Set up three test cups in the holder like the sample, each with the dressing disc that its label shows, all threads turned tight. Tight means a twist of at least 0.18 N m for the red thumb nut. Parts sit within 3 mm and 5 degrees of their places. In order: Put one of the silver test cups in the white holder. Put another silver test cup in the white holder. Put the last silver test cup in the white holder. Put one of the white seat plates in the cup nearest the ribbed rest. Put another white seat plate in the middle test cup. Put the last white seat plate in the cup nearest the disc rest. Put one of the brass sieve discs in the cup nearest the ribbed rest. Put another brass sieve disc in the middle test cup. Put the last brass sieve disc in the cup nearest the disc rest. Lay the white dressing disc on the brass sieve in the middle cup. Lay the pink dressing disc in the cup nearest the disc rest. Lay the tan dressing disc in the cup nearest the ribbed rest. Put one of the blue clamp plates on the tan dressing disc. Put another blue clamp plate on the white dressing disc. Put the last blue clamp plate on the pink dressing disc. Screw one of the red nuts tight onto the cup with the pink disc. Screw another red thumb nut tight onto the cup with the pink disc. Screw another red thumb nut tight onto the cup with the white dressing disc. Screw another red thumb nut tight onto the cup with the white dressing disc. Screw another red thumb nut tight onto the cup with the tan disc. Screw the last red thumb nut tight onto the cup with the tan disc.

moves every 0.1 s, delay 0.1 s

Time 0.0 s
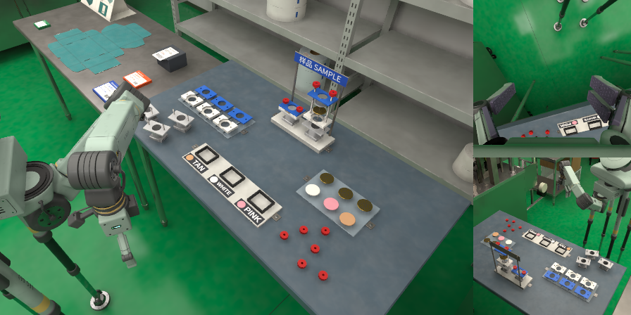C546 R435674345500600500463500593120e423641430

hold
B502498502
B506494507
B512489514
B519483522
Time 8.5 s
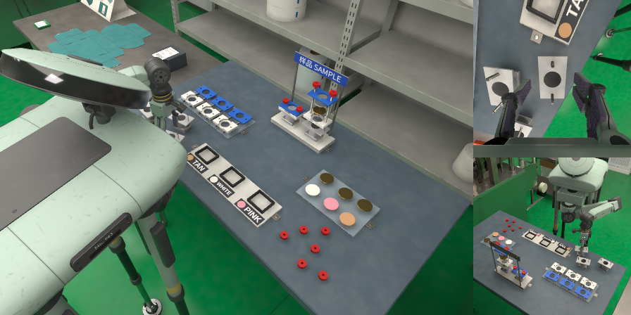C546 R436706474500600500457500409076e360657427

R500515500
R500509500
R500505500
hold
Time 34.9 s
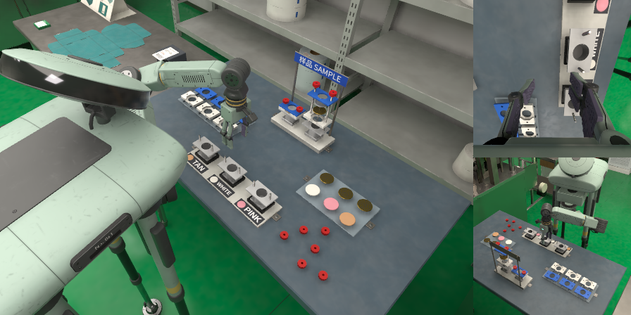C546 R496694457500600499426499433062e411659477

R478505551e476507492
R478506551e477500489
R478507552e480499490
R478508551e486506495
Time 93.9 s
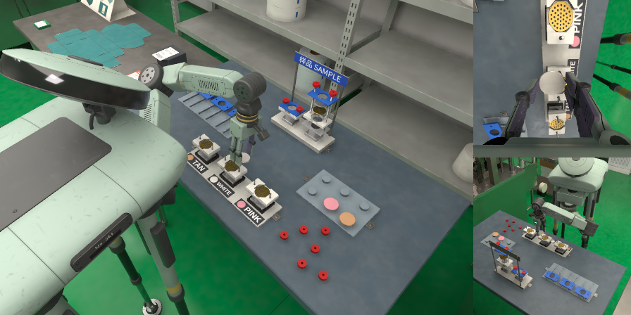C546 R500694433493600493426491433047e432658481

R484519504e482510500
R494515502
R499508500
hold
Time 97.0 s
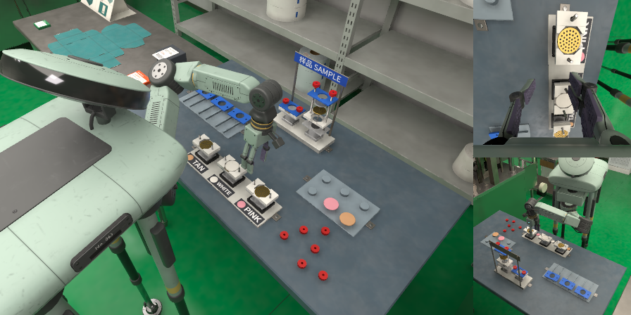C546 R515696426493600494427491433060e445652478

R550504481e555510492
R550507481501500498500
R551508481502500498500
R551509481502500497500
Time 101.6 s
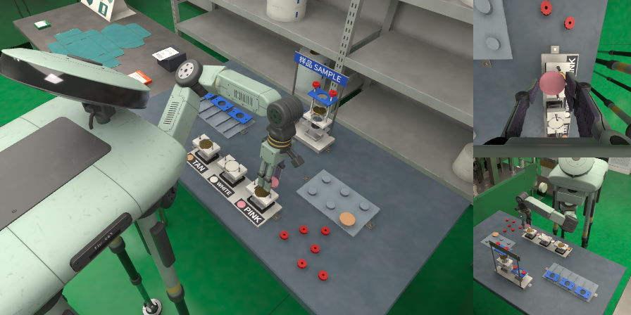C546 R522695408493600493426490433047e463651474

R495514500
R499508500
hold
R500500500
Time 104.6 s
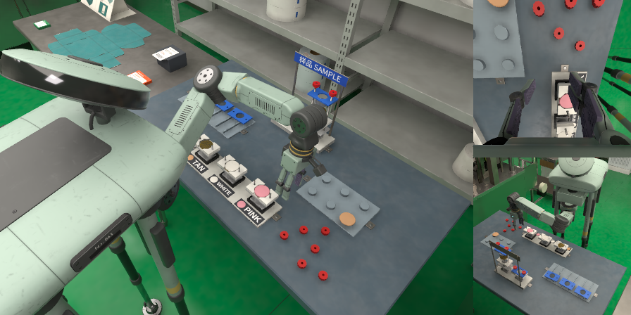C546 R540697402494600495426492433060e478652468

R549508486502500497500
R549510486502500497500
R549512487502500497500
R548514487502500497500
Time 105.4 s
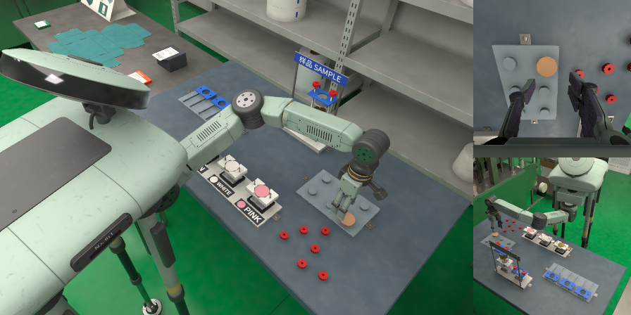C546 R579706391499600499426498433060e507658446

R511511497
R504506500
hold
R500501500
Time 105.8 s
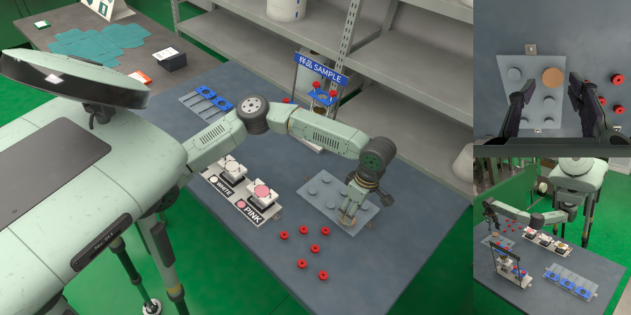C546 R583710390500600500426500432060e511661442

hold
hold
hold
R499504500
R498508500
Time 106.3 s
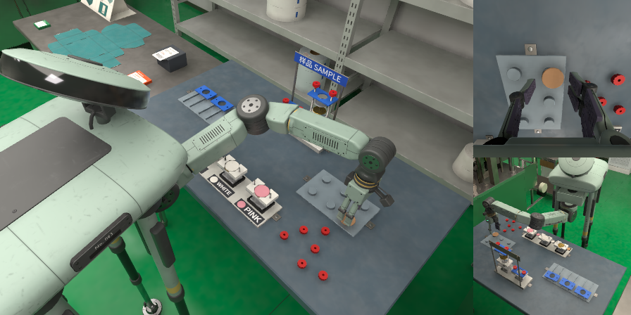C546 R583710390500600500426500432060e511661443

R499513501
R499515501
R499513500
R500509500
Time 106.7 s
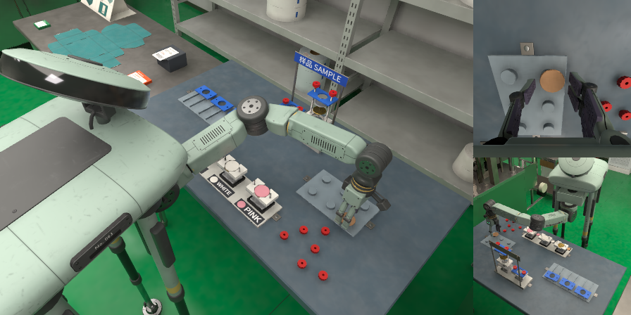C546 R583716390500600500426500433060e511663444

R500505500
hold
hold
R500500500500501500484
hold
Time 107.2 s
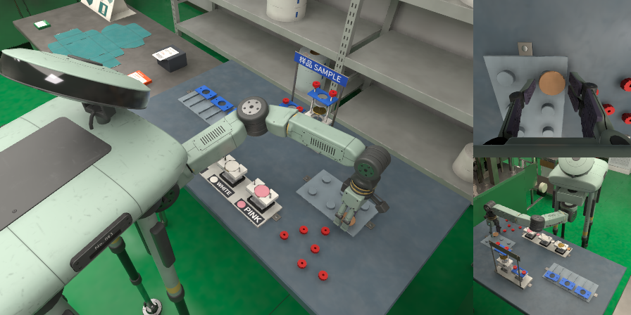C546 R583718390500600500426500433060e511664444

R500500500500500500500
hold
hold
hold
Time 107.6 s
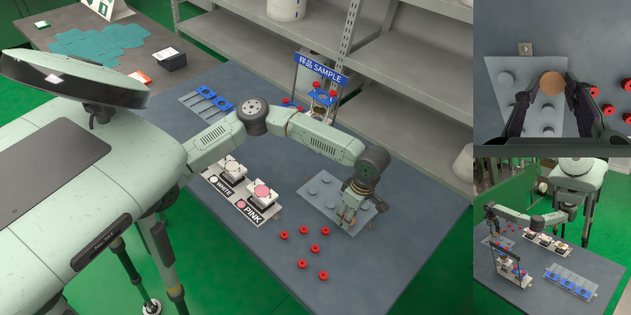C546 R583718390500600500426500433047e511664444

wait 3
R499493501
R496485502
R485476509
R474472516499500501500
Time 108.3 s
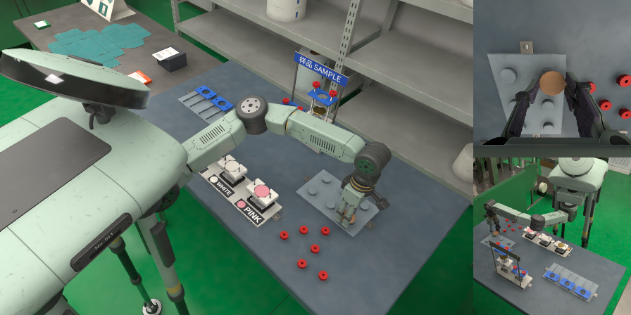C546 R582714391500600500426500433046e510663445

R464473523
R459476526499500501500
R456479528
R455481528499500502500
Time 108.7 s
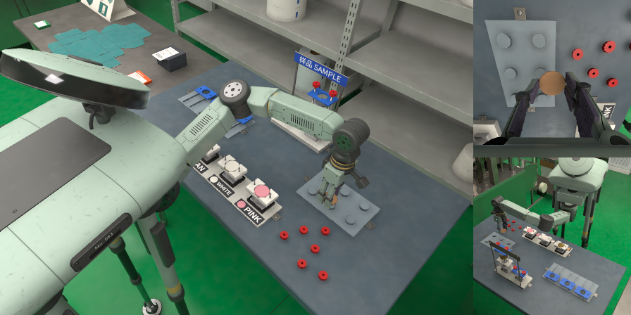C546 R566702401500600499426499433046e498657456

R453483529
R453485530499500502500
R452486530499500502500
R453488529499500503500
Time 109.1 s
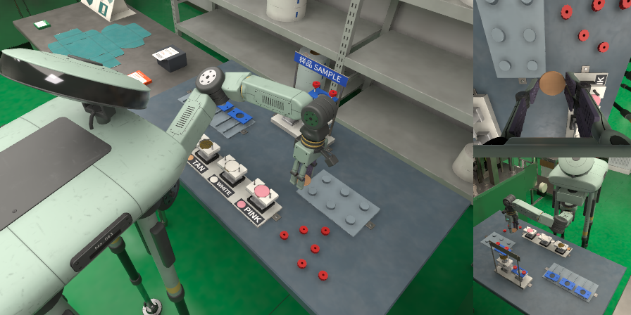C546 R546695413499600498426497433046e480653468

R453489530
R453490530499500502500
R453491530499500502500
R452492530499500502500
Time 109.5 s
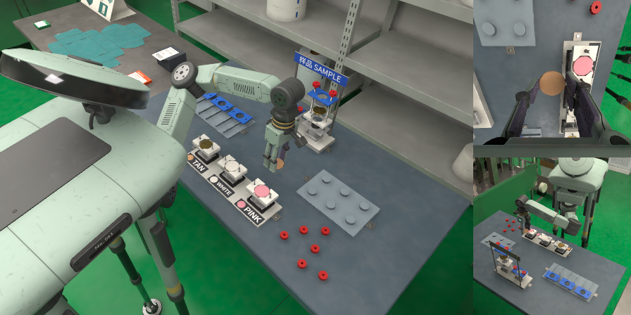C546 R526691426497600496426495433046e460654477

R451493530499500502500e443501506
R451495531499500502500e441501502
R451496531499500502500e439501497
R452499531499500502500e438500492
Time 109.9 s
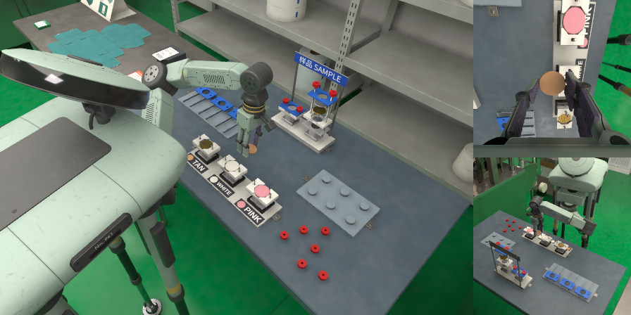C546 R505688438495600495426493433046e436657480

R451501531499500502500e435497485
R452504530499500502500e437496479
R454509529499500502500e441499476
R456514527499500502500e445500473
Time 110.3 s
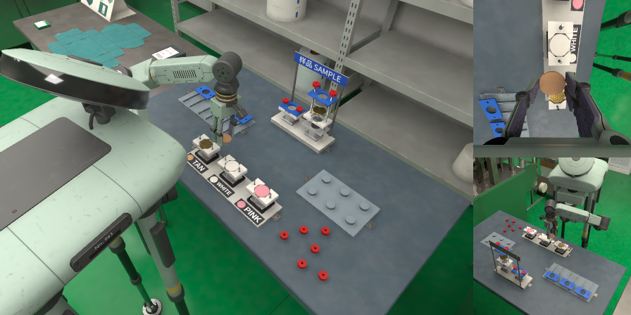C546 R485689451494600494426491433046e408656475

R464521522e458507479
R475525516e471509485
R487523509500500501500e483502489
R495516503e492495492
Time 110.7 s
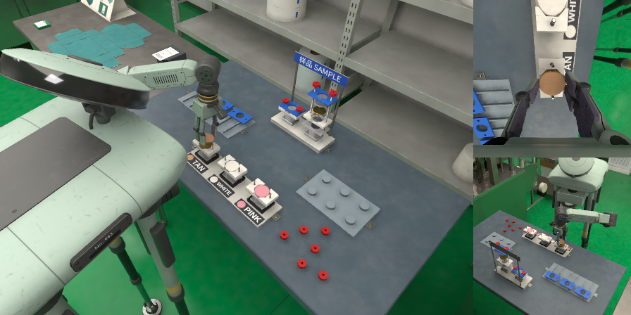C546 R471698460492599492427489433046e389659466

R499508501e497496496
Re500499499
R500500500
hold
hold
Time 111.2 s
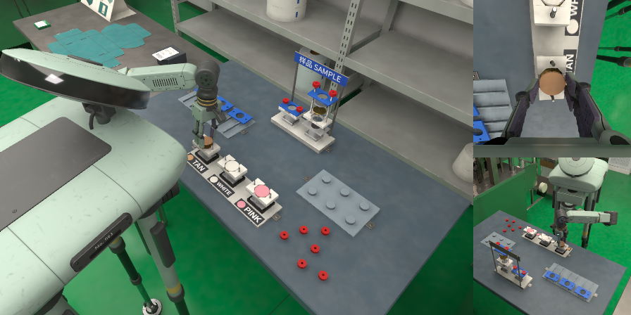C546 R471701460492599493427489433046e387658464

R500501500
R500502500
R500503500
R500504500
R500505500
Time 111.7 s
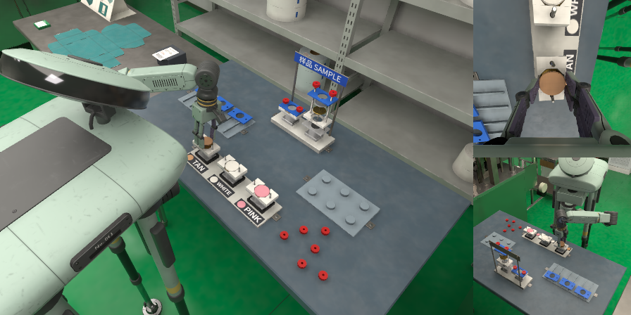C546 R471702460492599493427489433046e387658464

R500505500
R500504500
R500503500
hold
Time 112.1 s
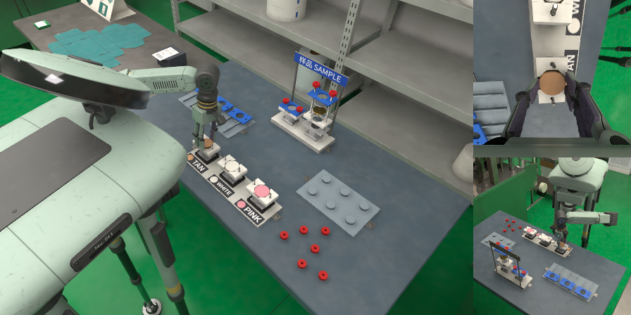C546 R471704460492599493427489433046e387659464

R500501500500500500510
R500500500
hold
hold
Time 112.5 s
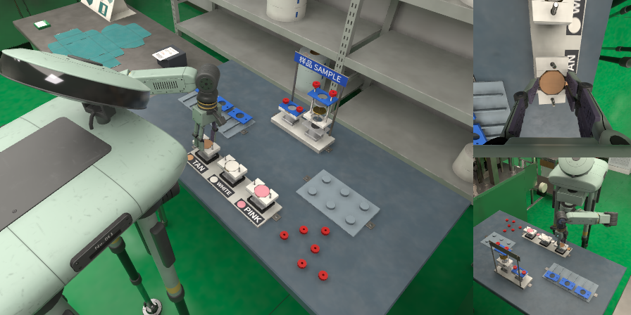C546 R471705460492599493427489433054e387660464

hold
hold
R500494500
R500487503
R499483515
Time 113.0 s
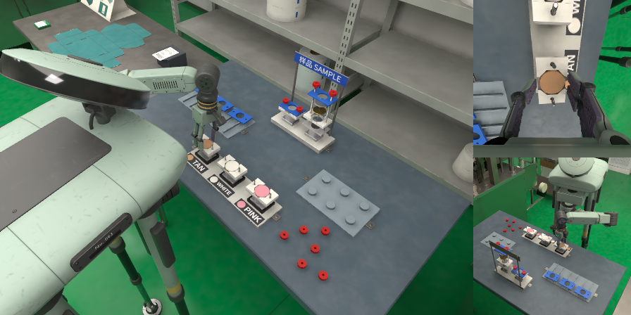C546 R471704460492599493427489433057e387659464

R497483528500500499509
R496487541501500499500
R496492549501500499500e502493498
R496496552502500499500e503487496
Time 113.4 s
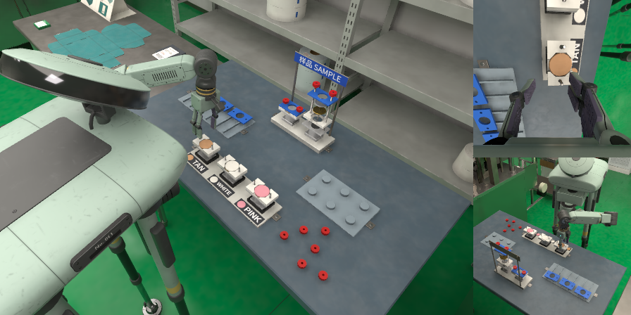C546 R470697471493599493426490433063e387659464

R496499553e505494501
R496502553502500499500e507504507
R496504555502500498500
R495504553
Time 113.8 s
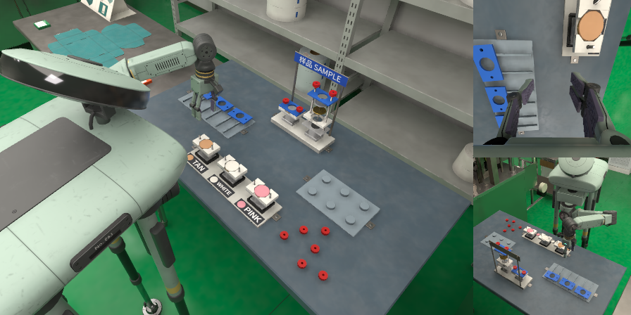C546 R468696494494600494426492433066e390657465

R495505554503501499500
R496507553503500499500
R497508553503500498500
R496510554
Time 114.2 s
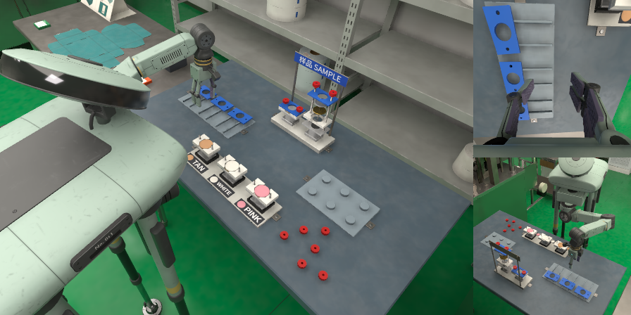C546 R466698516496600496426494433066e395661470

R496511553503500499500
R497513551503500499500
R497514549
R497515544502500499500
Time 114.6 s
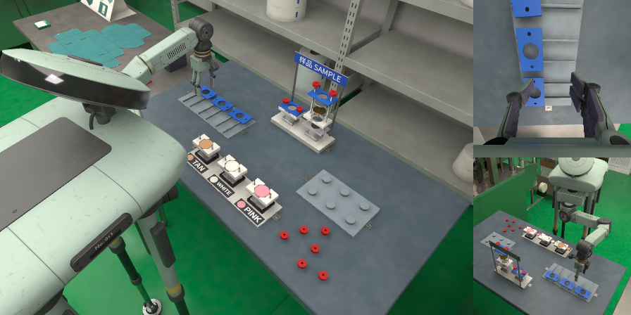C546 R464702538499600498426497433066e405664476

R498515535502500499500
R499514523
R500511511
R500507504
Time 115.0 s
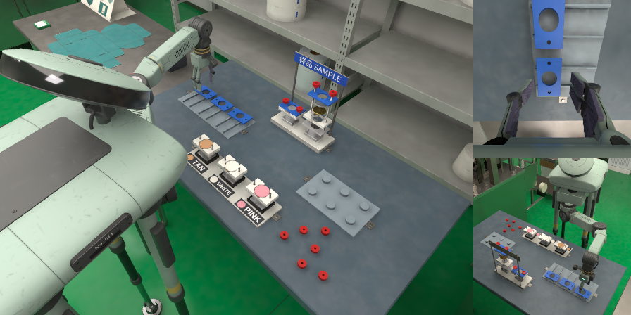C546 R463709553500600498426499433066e414668481

hold
R500500500501500500500
hold
R501500500
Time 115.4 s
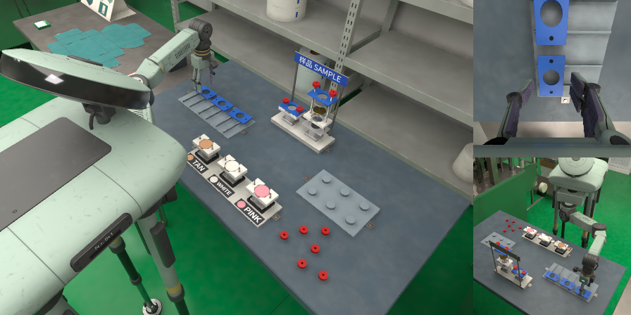C546 R462710554500600500426500433066e414669481

R501504501
R501509501
R501514500
R501515500
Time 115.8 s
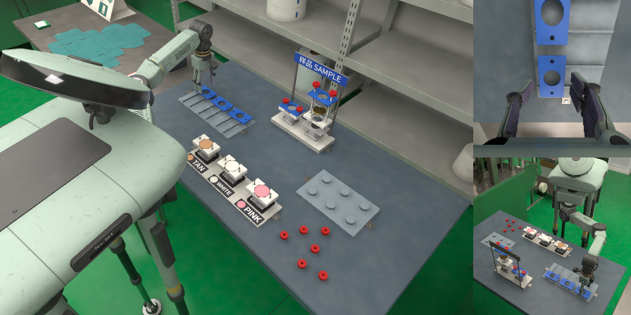C546 R463712554500600500426500433066e414670481

R500513500
R500508500
R500504500
R500502500
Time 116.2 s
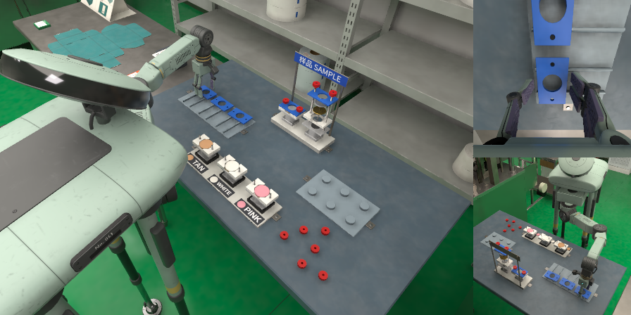C546 R463717554500600500426500433066e413672481

hold
R500500500500500500482
hold
hold
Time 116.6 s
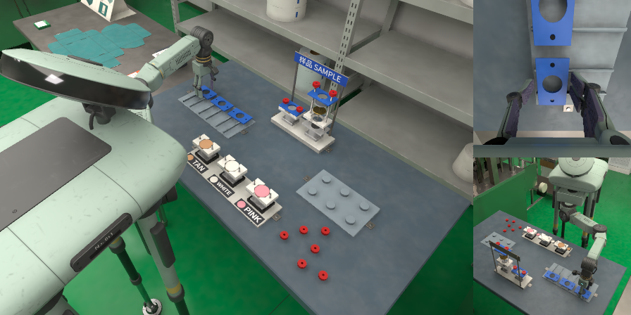C546 R463718554500600500426500433066e412672481

hold
hold
hold
hold
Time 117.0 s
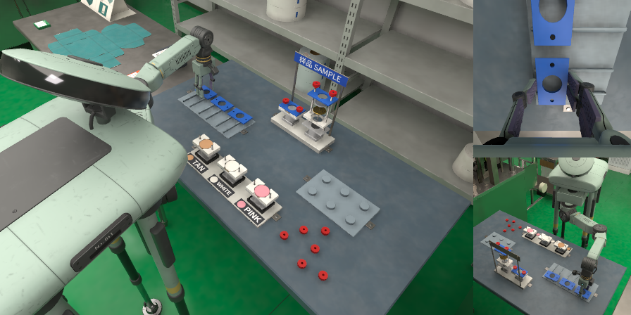C546 R463718554500600500426500433054e412672481

R500500500500500499492
hold
R500500500500500500500
hold
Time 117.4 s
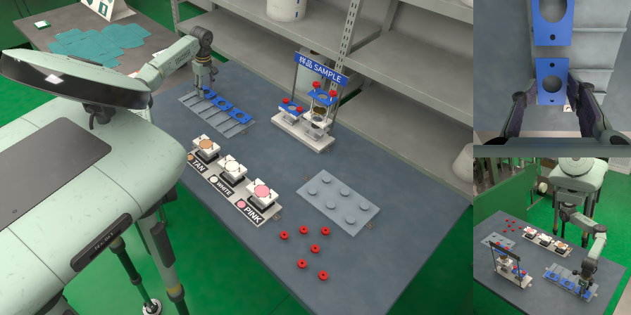C546 R463718554500600500426500433053e412672481

hold
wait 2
R500494500
R500486496
R501477485
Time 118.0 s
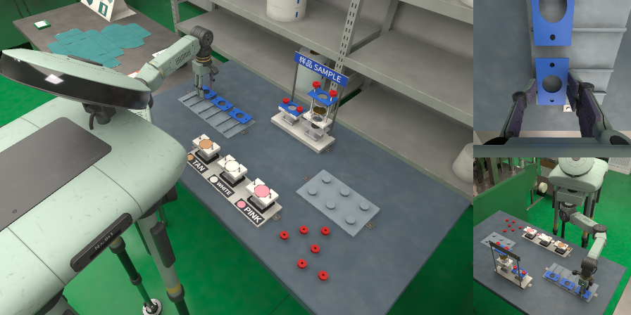C546 R463717554500600500426500433053e412672481

R502473472
R503473460
R503476453
R503480449
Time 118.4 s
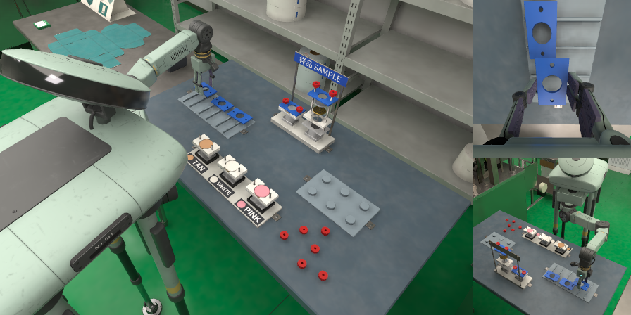C546 R464707544500600501426501433053e406667477

R504483448
R504484447
R504486446
R504488446
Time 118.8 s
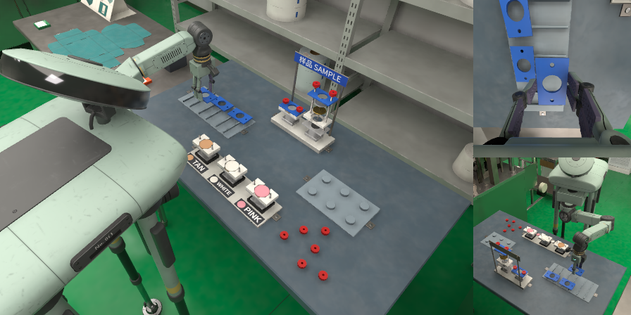C546 R465699522500600501426501433053e395662470

R504489445
R504490445
R504492445
R505494446
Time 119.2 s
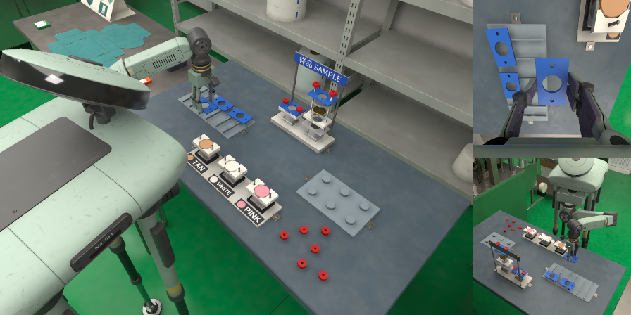C546 R467694499500600501426501433053e387658464

R505495445
R505498445
R504501447e493491489
R503507454
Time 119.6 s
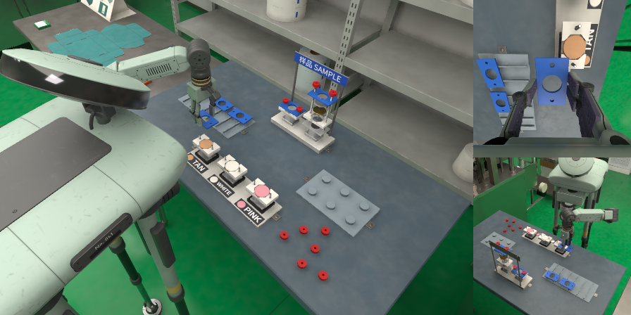C546 R469692476500600501426501433053e383655459

R503511463
R502512478
R502511490
R501507497
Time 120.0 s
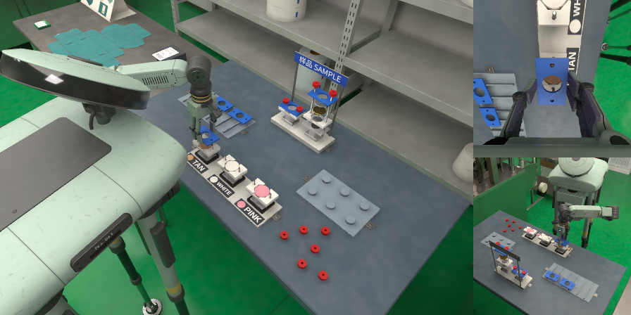C546 R470696460500600501426500433053e382653456

hold
R500500500
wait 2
R500500500
R500501500
R500503500
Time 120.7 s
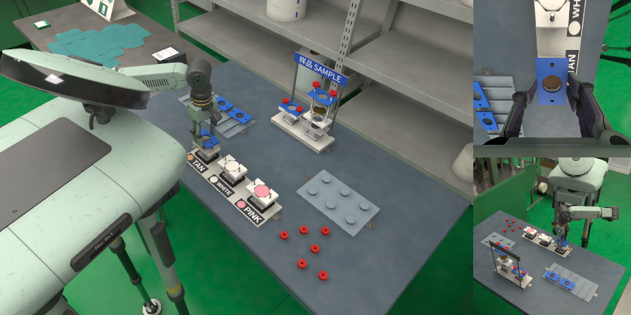C546 R470698459500600500426500433053e382654457

R500504500
R500505500
R500505500
R500505500
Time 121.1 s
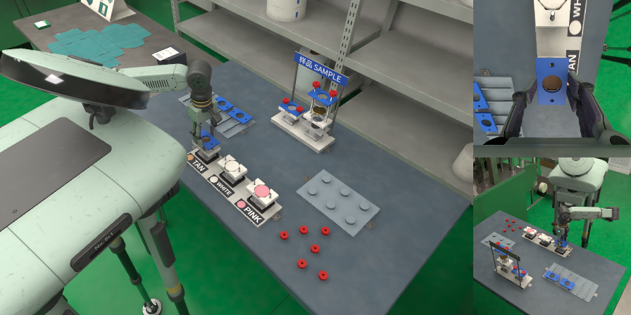C546 R470700459500600500426500433053e381655457

R500504500
R500504500
R500504500
R500504500
